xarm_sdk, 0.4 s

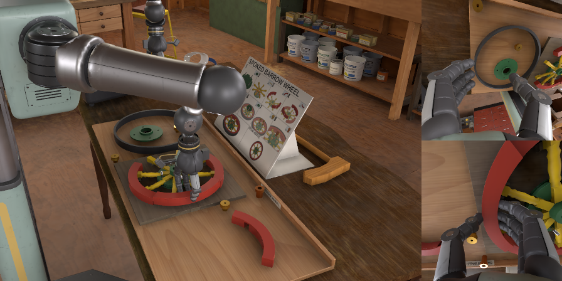R 378 -181 820, 0 0 -100, 1 100 0, 22, tips 0 -23 145, 23 20 146, 0 16 146, -23 20 146. L 476 409 957, -7 -23 -97, 6 -97 23, 64, tips 0 42 145, 23 -39 147, 0 -39 147, -23 -39 147. Base. Camera 20 -1168 1587, 34 80 -49, 92 -40 0
right.set_servo_cartesian([377.5, -180.9, 820.2, 180.0, -0.1, 179.6])
right.set_gripper_position(149)
right.move_thumb(0.0, -23.5, 144.5)
right.move_index(23.0, 20.0, 146.3)
right.move_middle(0.0, 16.3, 146.3)
right.move_ring(-23.0, 20.0, 146.2)
left.set_servo_cartesian([475.9, 409.3, 957.5, 166.8, 4.8, 2.2])
left.set_gripper_position(430)
left.move_thumb(0.0, 42.1, 145.0)
left.move_index(23.0, -39.4, 146.7)
left.move_middle(0.0, -39.4, 146.7)
left.move_ring(-23.0, -39.4, 146.7)
base.move(0.0, 0.0, 0.0)

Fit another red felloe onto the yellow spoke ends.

right.set_servo_cartesian([377.6, -178.8, 813.4, 179.9, -0.1, 179.6])
right.set_gripper_position(51)
right.move_thumb(0.0, 2.4, 133.1)
right.move_index(23.0, 6.9, 141.8)
right.move_middle(0.0, 2.6, 140.9)
right.move_ring(-23.0, 6.9, 141.7)
left.set_servo_cartesian([476.0, 409.5, 957.4, 166.8, 4.8, 2.2])
left.set_gripper_position(434)
left.move_thumb(0.0, 41.7, 145.0)
left.move_index(23.0, -39.4, 146.9)
left.move_middle(0.0, -39.4, 146.9)
left.move_ring(-23.0, -39.4, 146.9)
